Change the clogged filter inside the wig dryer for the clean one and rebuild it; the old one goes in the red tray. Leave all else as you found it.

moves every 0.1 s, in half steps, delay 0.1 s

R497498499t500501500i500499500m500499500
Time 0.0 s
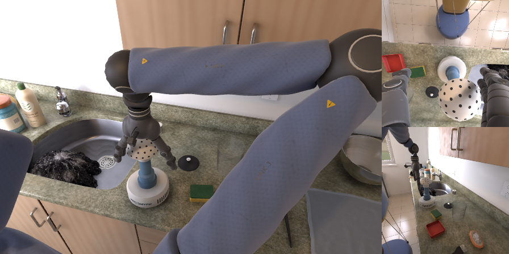C538 R465642386500600500403500525152t500408677i515590678m485590678e564540337

R496492500t500509500i500491500m500491500
R495484503t500508502i500498501m500498501e494486485
R491474516t500513504i500490503m500490503e478466476
R485462535t500502499i500497499m500497499e469464485
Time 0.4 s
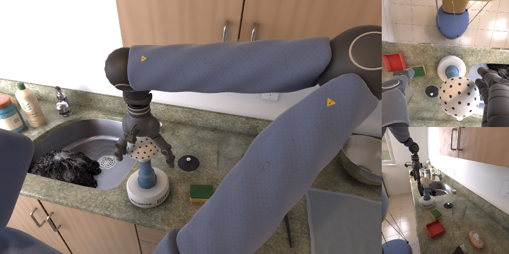C538 R465640388500600500403500524147t500416678i515586679m485586679e563538336

R478456552i500498499m500498499e464474505
R476458565i500501498m500501498e461482521
R479464563t500501499i500498499m500498499e462486522
R483470552t500508502i500493501m500493501e463480511
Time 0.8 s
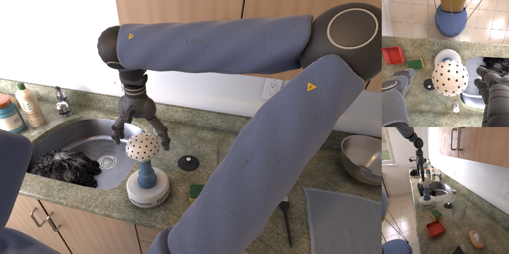C538 R461632398500600500403500525141t500418677i515582679m485582679e554531337

R487480534t500522504i500483503m500483503e467476497
R489488517t500504501i500497501m500497501e475478491
R493494508t500510501i500493501m500493501e486488494
R496496505500500500500t500488497i500508498m500508498
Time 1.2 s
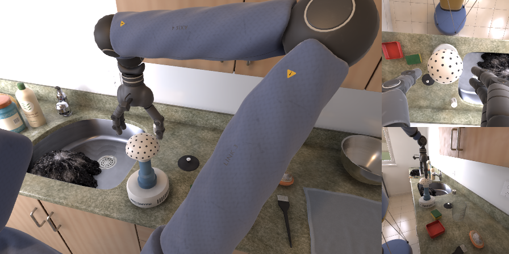C538 R459628407500600500403500525118t500430680i515571680m485571680e546526337

Ri500507498m500507498
hold
hold
hold
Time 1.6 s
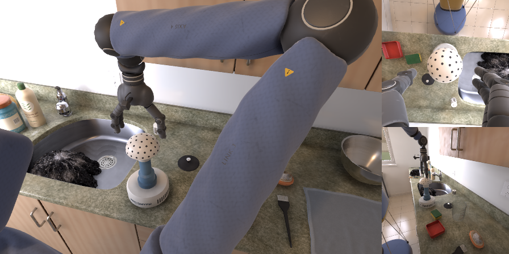C538 R459628408500600500403500525133t500421677i515577679m485577679e545525337

hold
hold
R495496498
R494496497
hold
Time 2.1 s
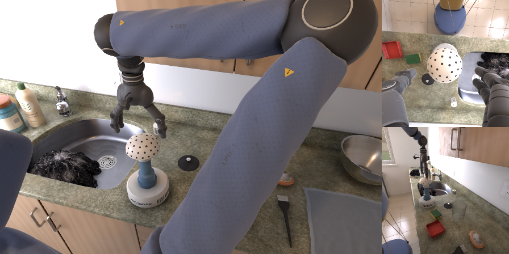C538 R459627408500600500403500525135t500420677i515578678m485578678e545525337

hold
hold
R497506499
R496520497
R496540497
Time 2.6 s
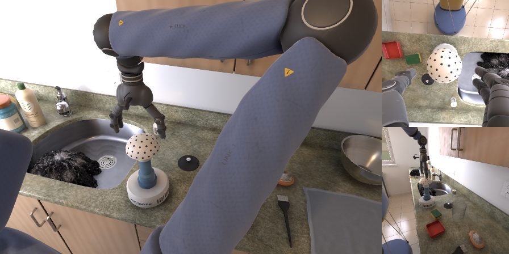C538 R458628407500600500403500525135t500420677i515578678m485578678e545526338

R496554497e513524525
R497558499e511524526
R496550497e511522526
R497536495
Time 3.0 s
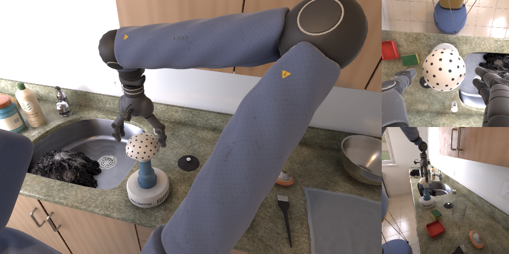C538 R458639408500600500403500524135t500420677i515578678m485578678e547530343

R498522496
hold
R497500499
hold
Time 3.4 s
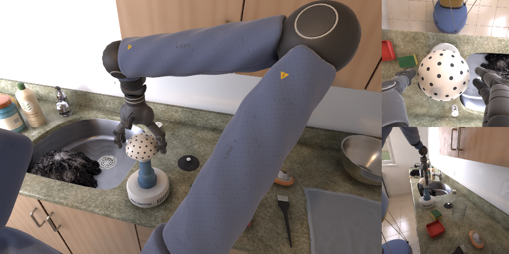C538 R458645407500600500403500524135t500420677i515578678m485578678e548532346

hold
R498500501502496499500t500505500i500497500m500497500
R498500501502492499500t500513500i500489500m500489500
R497500499500494500500
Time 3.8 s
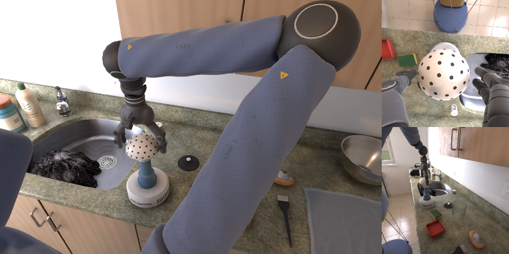C538 R458645408500600500403500523131t500423677i515576678m485576678e548532346

Rt500508500i500489500m500489500
R497498499t500493500i500489500m500489500
Ri500489500m500489500
Ri500501500m500489500
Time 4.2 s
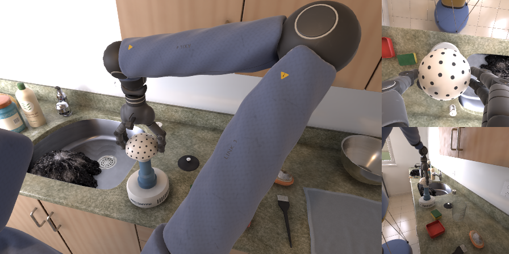C538 R459645408500600500402500521113t500427677i515563678m485562678e548532346

Rt500502500i500501500m500501500
Rt500511501i500496500m500497500
R499496498t500518501i500489500m500492500
R498484496t500521501i500485500m500486500
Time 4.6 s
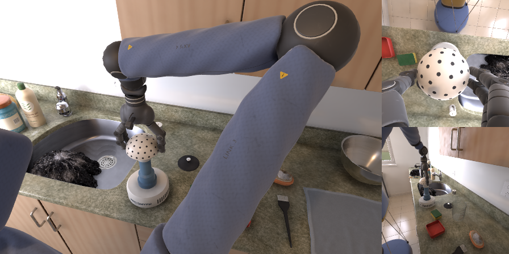C538 R458645408500600500402500521112t500426677i515562678m485560678e548532346

R496470497
R495452498t500521500i500482499m500482499e494482476
R489440497500502500500e488476473
R468446492500506500500
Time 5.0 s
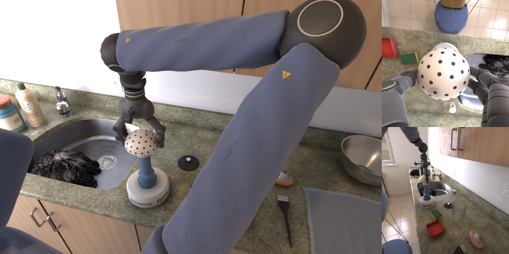C538 R458638408500600500402500521108t500429677i515560678m485559678e547530343

R448468487499510498500
R426502485499516498500
R413532481500520500500e459508551
R414558480500522500500e459518563
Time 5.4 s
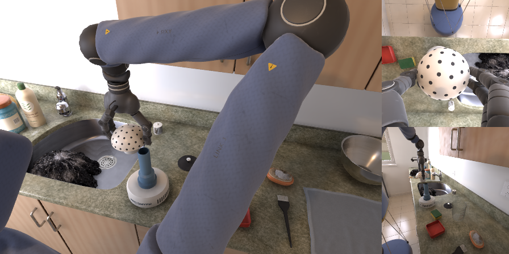C538 R446634405501600500405501530108t500428676i515560678m485559678e540526345

R422576481500522500500e461528571
R432588482501518502500e464538576
R440594485501518502500e466544577
R447600485501518502500e464550578
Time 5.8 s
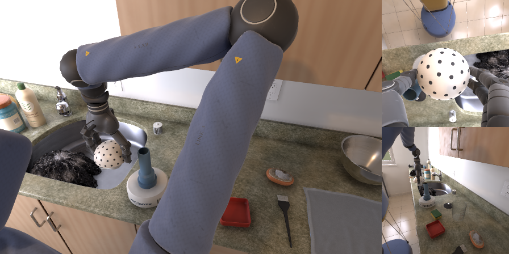C538 R430651402501600500410501544108t500428676i515560678m485559678e530531360

R452602487501516502500e462554577
R458604489501514502500e463556574
R465604489501512502500e463560572
R470598491501512502500e467560565
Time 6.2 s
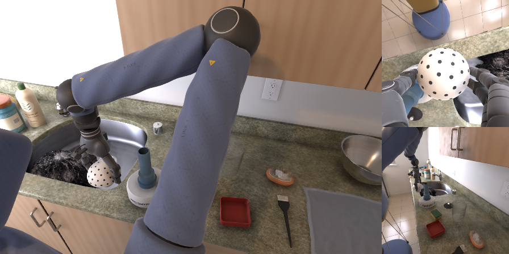C538 R421671400501600500416501554108t500428676i515560678m485559678e520541376

R477584492500510500500e472554554
R486566494500506500500e480544540
R491544496
R495526496501502502500
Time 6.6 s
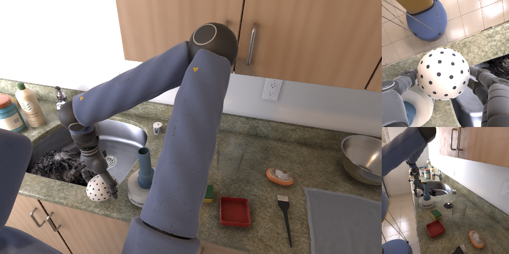C538 R416692399501600500420501560108t500428676i515560678m485559678e512552388

R496516497
hold
R497500499
hold
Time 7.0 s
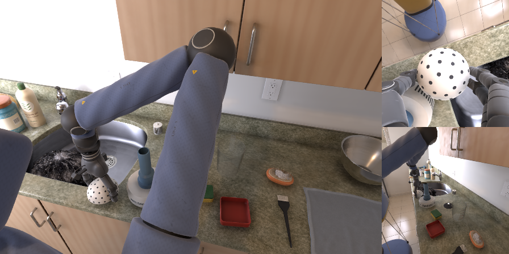C538 R416695399500600500420500561108t500428676i515560678m485559678e512555391

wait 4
R500498500
hold
hold
hold
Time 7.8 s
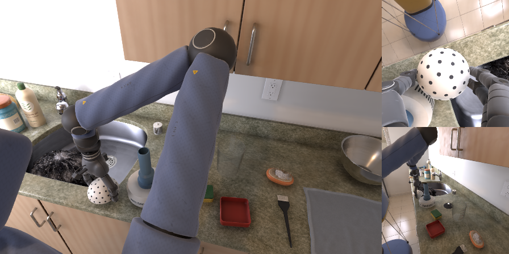C538 R416695399500600500420500561108t500428676i515560678m485559678e512555391

R496498497500504500500t500511501i500492500m500492500
R496498497500508500500t500500499i500500501m500500501
Rt500499500i500502500m500502500
R497496499t500498500i500503500m500503500
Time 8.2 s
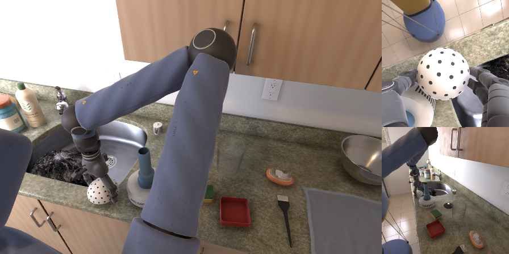C538 R416695399500600500423500563111t500427676i515561678m485560678e512556391

R497488499t500497501i500503500m500503500
R499474498t500495500i500509500m500510500
R504452498t500499501i500509500m500510500e514472475
R512434501501504497500t500502500e523460463
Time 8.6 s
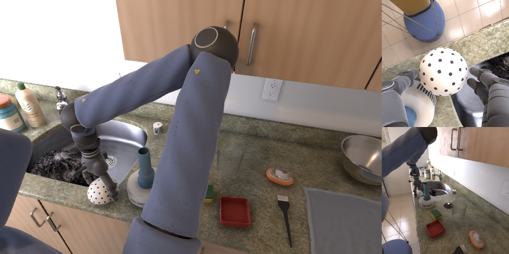C538 R416691399500600500423500563121t500423676i515567678m485566679e513554390

R528422506500508500500e543460452
R548418509500510500500t500503500e565462443
R563422512500512500500e572468439
R567428514499516498500e570474440
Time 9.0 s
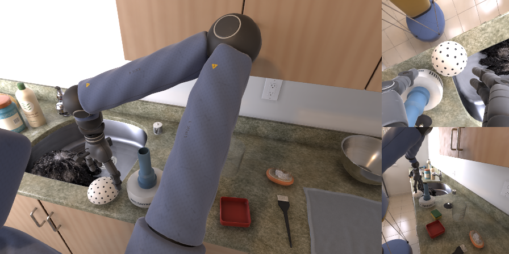C538 R423677400500600501426499567123t500426676i515571678m485571678e522545379

R568428516499518498500e567476439
R568430513499518498500e564478437
R568430513499518498500e561480436
R568428513499518498500e555482437
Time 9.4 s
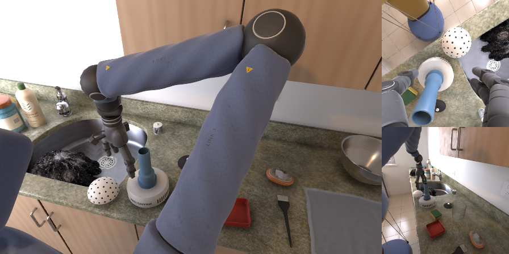C538 R441659403499600500436500577122t500427676i515571678m485571678e537539365

R564428514499520498500e547482439
R558432512501520497500
R546440510501516497500
R532450508499512498500
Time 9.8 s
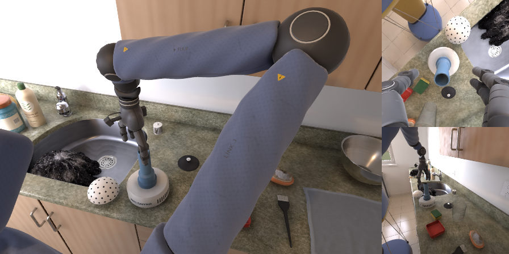C538 R455644406499600500448499585122t500427676i515571678m485571678e548535351

R518466504499508498500
R510480502501506497500
R504490500
hold
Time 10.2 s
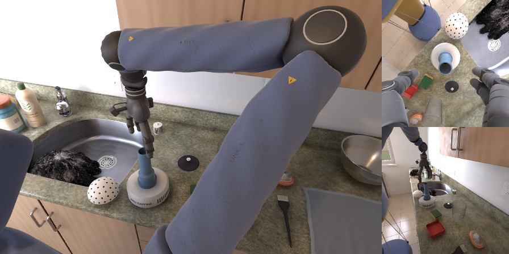C538 R459638407500600500453500588122t500427676i515571678m485571678e551534345

hold
R496498497500500500500
R496500497
R497508499e501508497
R497522499e501522497
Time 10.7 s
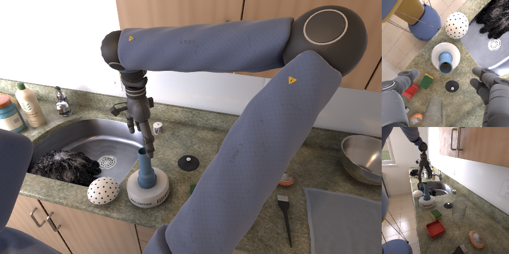C538 R460638407500600500453500588122t500427676i515571678m485571678e551534345

R496536497e503540501
R497548499e506550506
R497550499e506550506
R496540497e504544503
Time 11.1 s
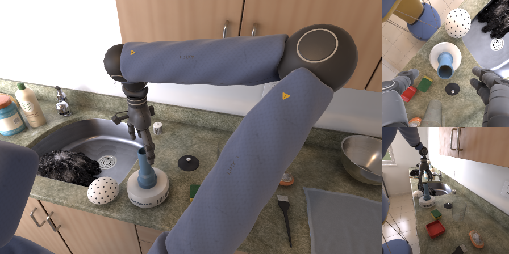C538 R460646407500600500453500588122t500427676i515571678m485571678e550541345

R496534497e504542500
R496534497e504542500
R497536499e504542500
R497534499e504542498
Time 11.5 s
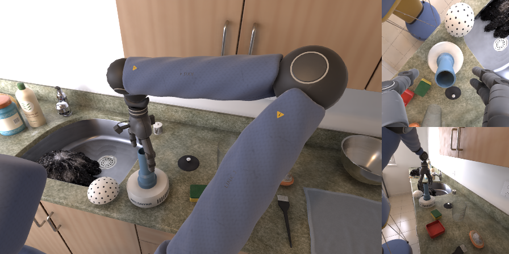C538 R460655407500600500453500588122t500427676i515571678m485571678e551549346

R499522498e501536493
R498508496
R496498497
hold
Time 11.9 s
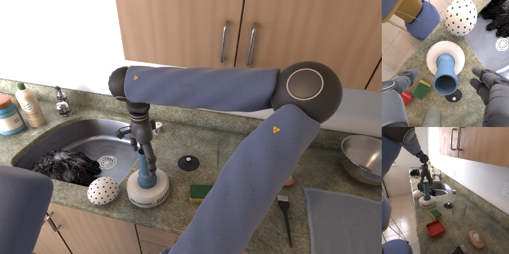C538 R460660407500600500453500588122t500427676i515571678m485571678e550556344

hold
hold
R497490499500502500500t500506500i500495500m500495500
R496476497500504500500t500512500i500489500m500489500
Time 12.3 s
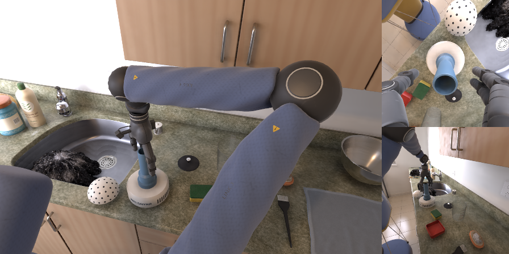C538 R460660407500600500453500588122t500427676i515571678m485571678e550556345

R496458497500508500500i500489500m500489500
R496444497500510500500t500508500i500489500m500489500e491478475
R496440497500510500500t500505500i500488500m500489500e479462461
R495446496499508498500t500504500i500488500m500489500e474456455
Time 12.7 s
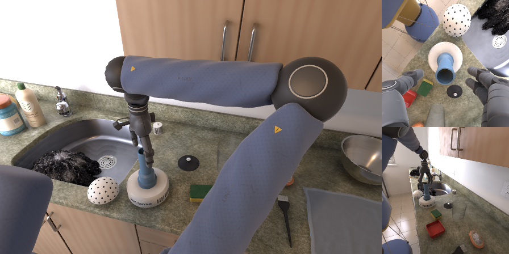C538 R460651407500600500459500591097t500439676i515559678m485558678e549553341

R496462497499506498500t500506500i500488500m500489500e481472469
R497478499500504500500t500508500i500488500m500488500e494490485
R498490501t500509500i500495500m500489500
Rt500510500i500495500m500495500
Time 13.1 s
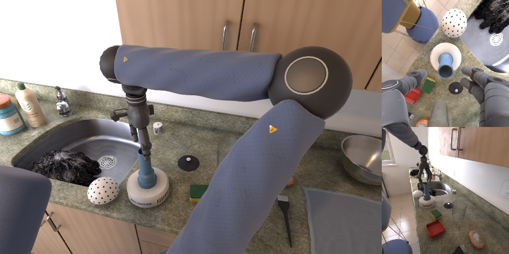C538 R459644407500600500462500593076t500446676i515544678m485545678e545546334

R496496497t500511500i500496500m500496500
R496496497t500503500i500495499m500496499
Rt500502500i500498500m500498500
Rt500503500i500498500m500497500
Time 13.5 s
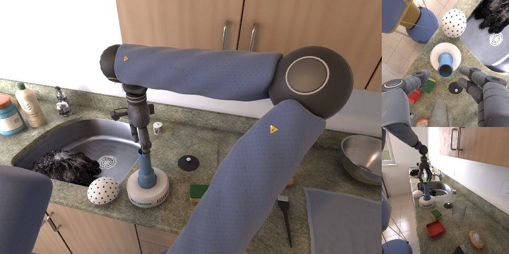C538 R459644407500600500462500593061t500455677i515540678m485539678e545546334

R497500499i500500501m500501500
R498510496t500505499i500496499m500497499
R499524494t500501500i500501500m500501500
R501542493i500501500
R500554496e517524523
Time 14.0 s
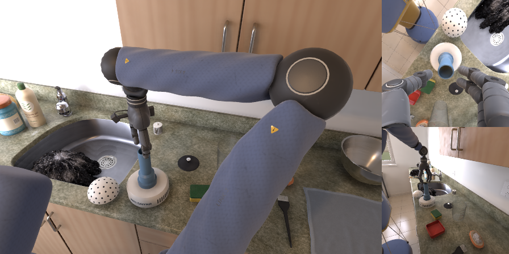C538 R460646407500600500463500593056t500460676i515538678m485537678e546547335

R499546498
R496528497m500501500
R496510497
hold
